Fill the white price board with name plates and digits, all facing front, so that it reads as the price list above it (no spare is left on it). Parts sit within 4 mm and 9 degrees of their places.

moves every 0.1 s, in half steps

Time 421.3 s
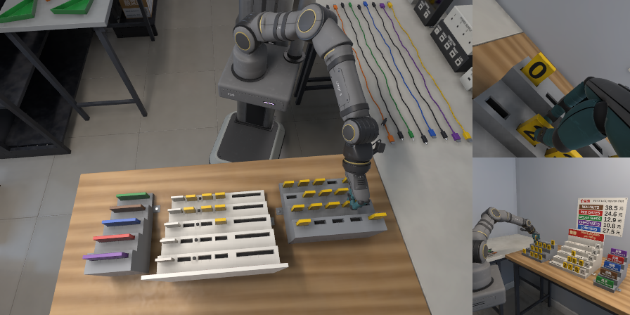C563 R578674301501599489507489401000t513530604i514547605m506537560e552612406

R496462500t501509497m500500497
R493436499
R480416498
R452404494i502491497m500500497e473466507
R422410490
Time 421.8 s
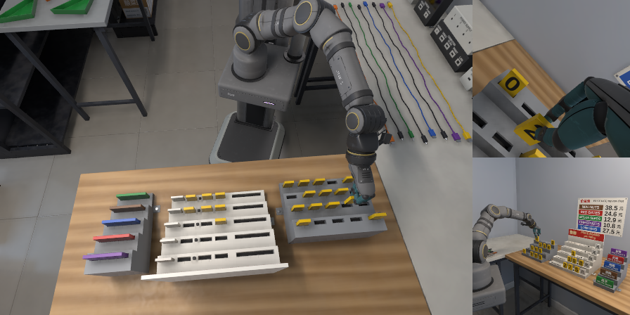C563 R574661301501599489507489401000t513531604i514547606m506537556e549608407

R391432488
R372456485m500500498
R360478483
R356490483
R356494483
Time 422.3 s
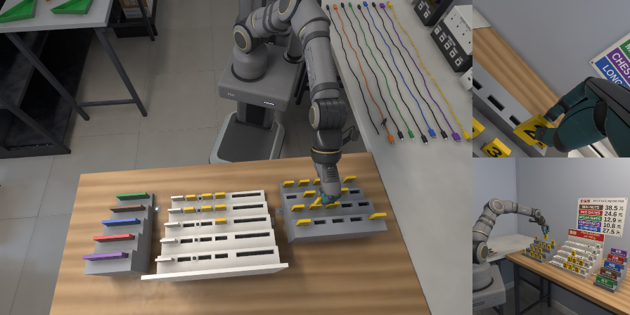C563 R549653297501599489507489401000t513531604i514547606m506537553e538600406

R356496483
R356496483502502499500
R356496483
R356496483
R356496483
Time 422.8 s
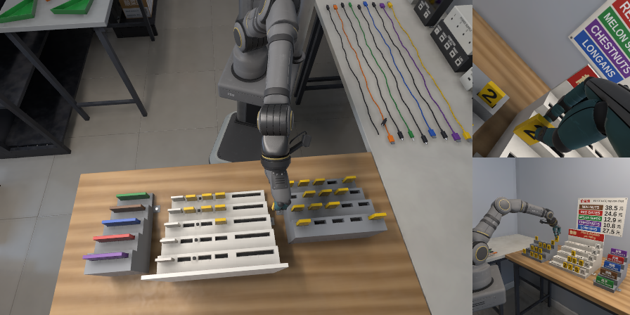C563 R521653294501599490506490401000t513531604i514547606m506537553e525598402

R354496484e443514472
R354496484e442520470
R356496483501500502500
R358504484
R363518484
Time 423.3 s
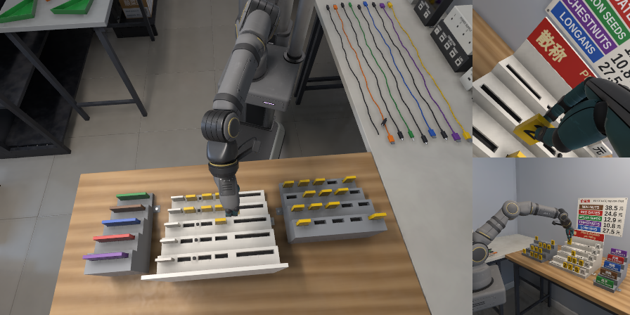C563 R492653290500600491506491401000t513531604i514547606m506537553e512602396

R375536488500502500500
R400556490t502508498m500501499
R431568492
R461568495
R480558498
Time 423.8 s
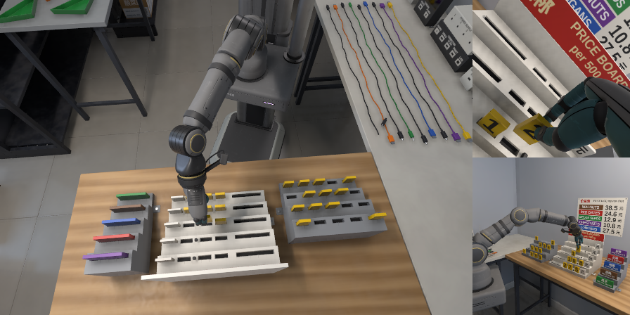C563 R476664288500600491506491401000t513531604i514547606m506538552e502609391

R492540501
R498526501
hold
hold
hold
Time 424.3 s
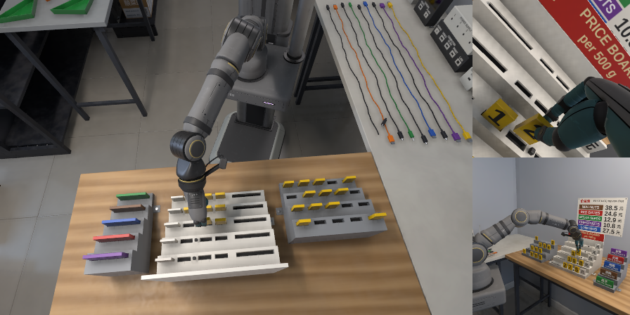C563 R476668288500600490505490401000t513531604i514547606m506538552e501611390

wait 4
R501498502
hold
hold
hold
R498500501
R498504501503502501500
R497508499503504503500
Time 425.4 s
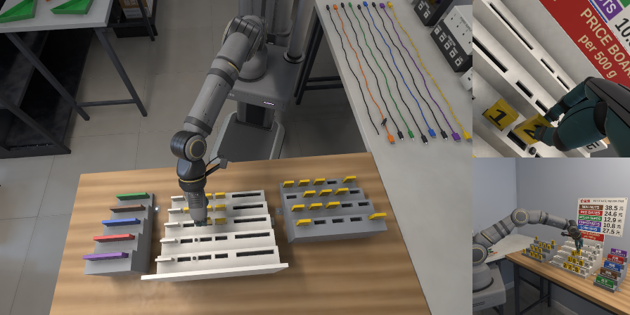C563 R476669289500600491505491401000t513531604i514547606m506538552e501611390

R497512499504508505500
R497514499
R496514502
R498514501
R498514501
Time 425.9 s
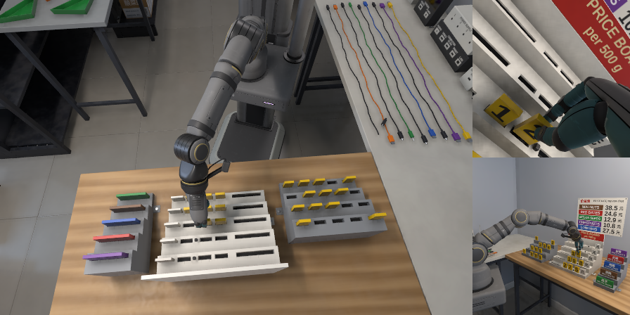C563 R475671289498600492502492400000t513531604i514547606m506538552e503612389

R500516500
R500516500
R500514500
R498512501
hold
